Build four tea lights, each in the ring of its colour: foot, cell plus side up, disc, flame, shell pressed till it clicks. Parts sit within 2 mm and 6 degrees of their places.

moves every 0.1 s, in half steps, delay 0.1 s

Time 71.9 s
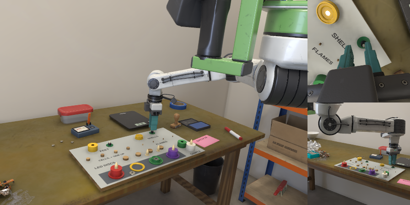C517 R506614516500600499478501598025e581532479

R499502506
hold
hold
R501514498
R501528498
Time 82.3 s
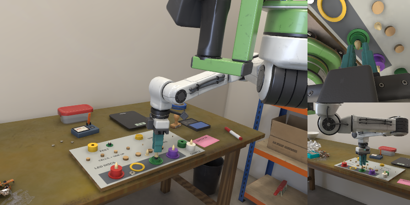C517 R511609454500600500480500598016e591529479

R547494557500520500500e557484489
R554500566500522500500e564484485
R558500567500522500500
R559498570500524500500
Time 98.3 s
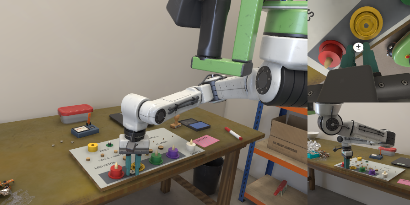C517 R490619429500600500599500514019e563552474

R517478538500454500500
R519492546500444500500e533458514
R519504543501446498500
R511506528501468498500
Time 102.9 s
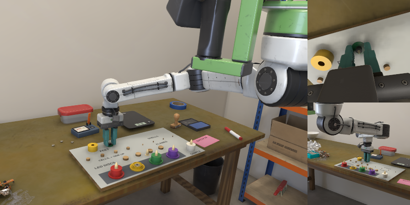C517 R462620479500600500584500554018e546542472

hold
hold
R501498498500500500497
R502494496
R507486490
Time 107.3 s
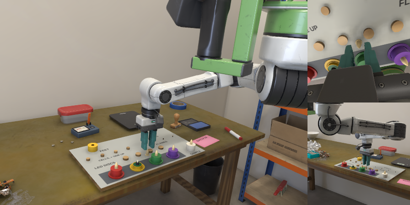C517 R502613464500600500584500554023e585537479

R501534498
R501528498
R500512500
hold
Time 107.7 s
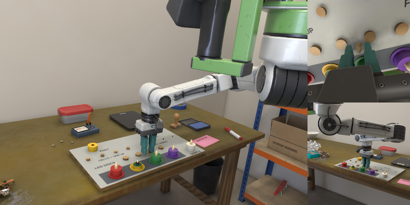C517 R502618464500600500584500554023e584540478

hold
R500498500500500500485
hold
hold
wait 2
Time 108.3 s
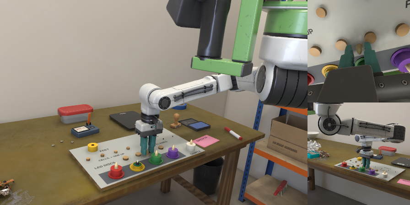C517 R502618464500600500584500554019e584540478

hold
hold
R500492496
R497482487500500500497
R487468464e480482503
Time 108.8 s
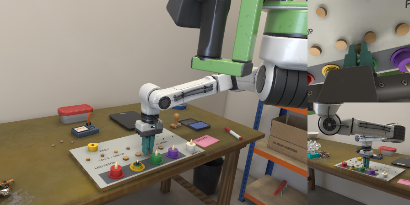C517 R502618464500600500584500554010e584540478

R477458439e464480504
R470466418e453490503
R468480412e446506500
R475494429e450508497
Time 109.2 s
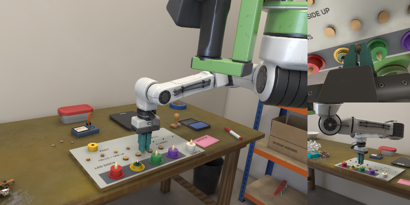C517 R497611452500600500584500554010e577537479

R484502456
R493502478
R497500492
hold
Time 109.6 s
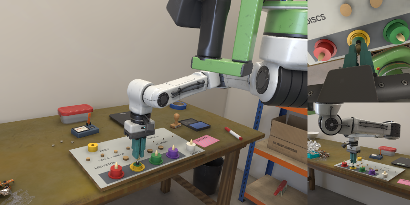C517 R493610441500600500584500554010e570538478

hold
R500508500
R502516501
R502520501
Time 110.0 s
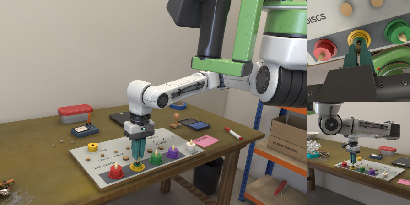C517 R493611441500600500584500554010e569539478

R501522498
R501518498
hold
R502506501
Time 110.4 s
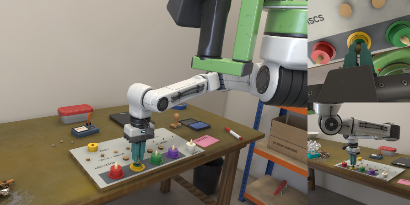C517 R493613441500600500584500554010e570541478

R500500500500502500506
hold
R501500498500500500500
hold
R502500501
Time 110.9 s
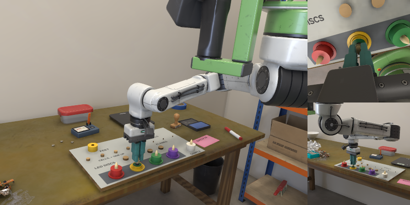C517 R493613441500600500584500554010e570541478

hold
R500496500
R500484500
R497472501500500500535
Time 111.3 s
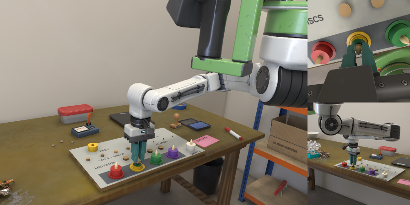C517 R493613441500600500584500554016e570541478

R487466507
R472470515e481476502
R446482531e461480498
R424492544e443488493
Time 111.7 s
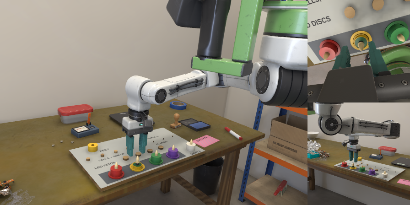C517 R490607443500600500584500554043e568537478

R412498550e434496489
R409498552e431498485
R408500554e427498481
R408502554e427504476
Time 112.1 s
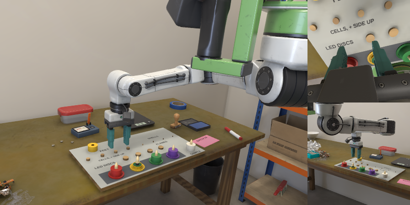C517 R472606453500600500584500554051e554535476

R409516552e423510470
R417532548e423518466
R439536536e439522469
R461534523e460518477
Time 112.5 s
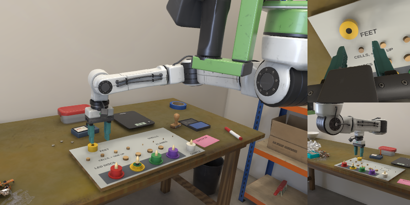C517 R453610464501600499584500554051e537537470

R481522511
hold
hold
hold
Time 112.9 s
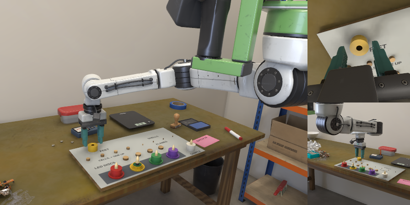C517 R448614467500600500584500554051e532540466

R500516500
R502532501
R500528500
R500512500
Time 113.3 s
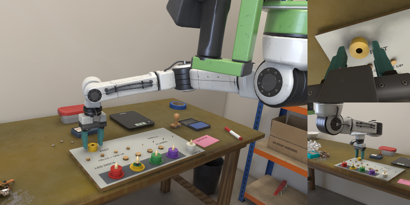C517 R448618467500600500584500554051e532542466

hold
hold
R500498500500500500476
hold
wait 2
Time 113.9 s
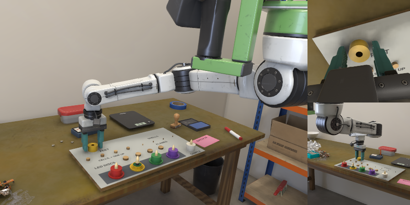C517 R448620467500600500584500554051e532543466

hold
hold
hold
hold
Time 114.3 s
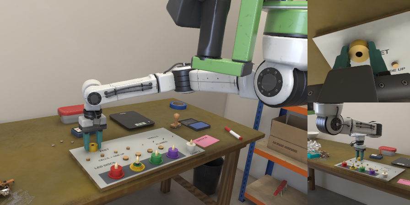C517 R448619467500600500584500554037e532543466

R503498499
R504486497
R510472494
R531450482
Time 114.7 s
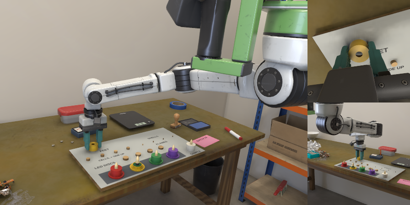C517 R448617467500600500584500554037e532542466

R554438469e553460533
R575444457
R589462449
R595482445
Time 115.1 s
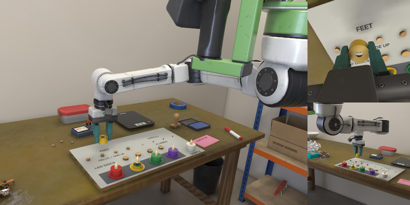C517 R461606460499600501584500554037e543536472

R593494444e572496521
R593500444e568494516
R592502446e565498513
R583502452
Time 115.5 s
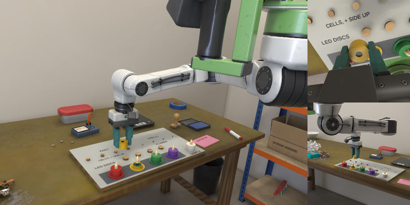C517 R481604448499600501584500554037e559534477

R567504460
R539512475
R519524489
R506528496
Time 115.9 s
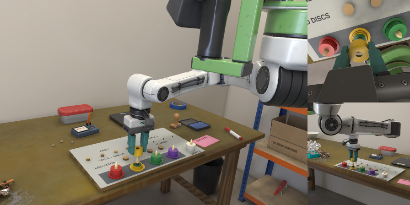C517 R493607441500600500584500554037e569536479

R503526499
R500516500
hold
hold
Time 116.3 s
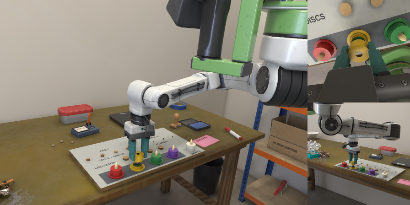C517 R493611441500600500584500554037e570540478

R500512500
R499524502
R499526502
R500522500
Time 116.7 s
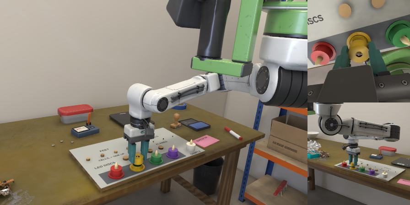C517 R493615441500600500584500554037e570541478

R500520500e498504499
R500520500
R500522500
R501526498
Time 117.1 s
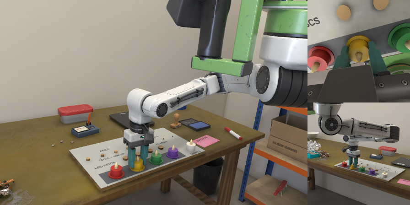C517 R493618441500600500584500554037e569543477

R501528498
hold
hold
R500512500
R500502500500500500510
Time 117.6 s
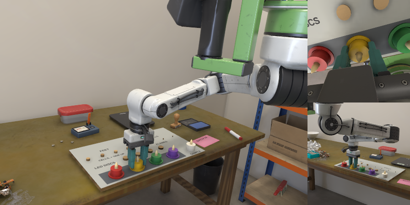C517 R493619441500600500584500554037e569544477

R501498498500500500506
hold
hold
hold
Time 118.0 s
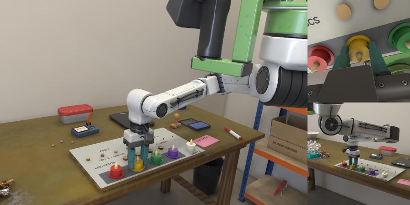C517 R493618441500600500584500554043e569544477

hold
R500496500
R500486500
R502468501500500500517
R503442499
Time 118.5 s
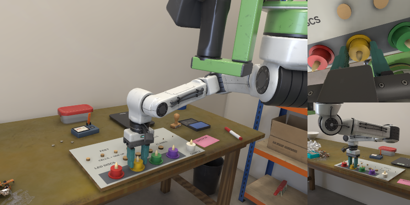C517 R493617441500600500584500554043e569543477

R506418496e507450508
R516408490e513438509
R523412485e519442507
R525434481e518460505
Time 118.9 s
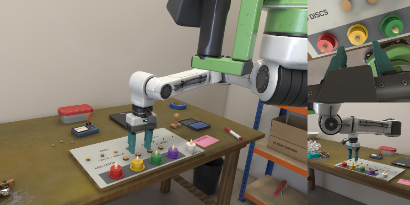C517 R495601440500600500584500554057e571533479

R523458485e514470503
R513482491
R504492497
hold
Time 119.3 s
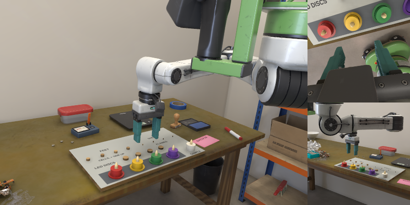C517 R500591437500600500584500554060e574526480

hold
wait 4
R500502500
hold
hold
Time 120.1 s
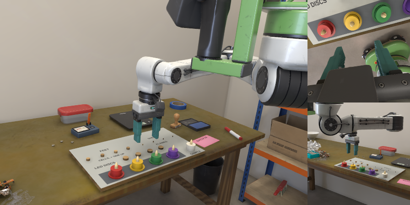C517 R500591437500600500584500554060e574526480

hold
hold
hold
hold
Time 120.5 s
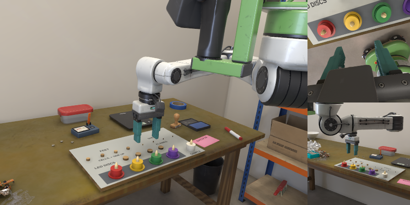C517 R500591437500600500584500554060e574527480

hold
hold
hold
hold
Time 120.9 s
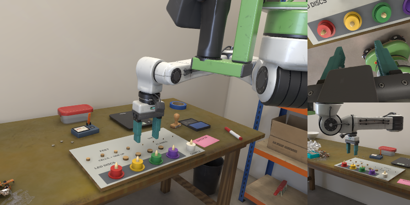C517 R500591437500600500584500554060e574527480

done
